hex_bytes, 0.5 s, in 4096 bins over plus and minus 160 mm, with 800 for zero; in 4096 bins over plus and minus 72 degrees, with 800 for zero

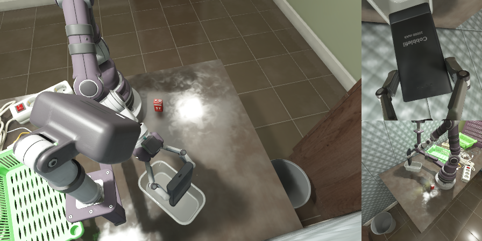R -6 442 140, 61 62 -49, 63 -1 78, 66. Camera 1363, 0 85 53, 100 0 0

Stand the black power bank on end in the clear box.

8397FF82A7FC80280664E
